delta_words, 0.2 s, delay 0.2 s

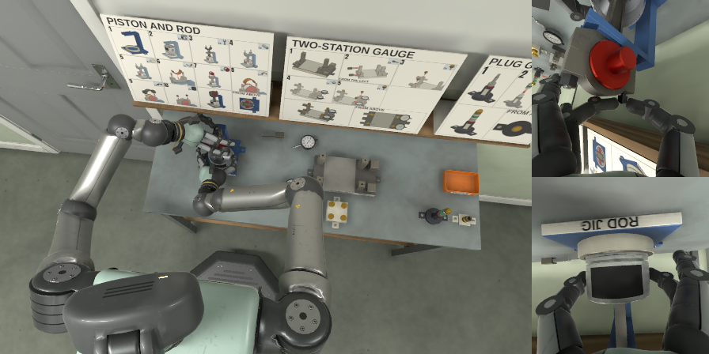R -166 1250 428, 11 50 86, -99 0 12, 77, tips 0 -52 145, 23 78 145, 0 43 145, -23 77 145. L -155 1087 465, 65 68 33, -51 7 86, 9, tips 0 16 129, 23 -81 143, 0 -10 131, -23 -79 144. Base. Camera 1307, 0 96 27, 100 0 0

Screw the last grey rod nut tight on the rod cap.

R right 0 close 15t500515500i500501500m500480497r500501500 L right 1 away 1 tipaway 0 open 8t500504500i500499500m500496500r500500500 B500500500
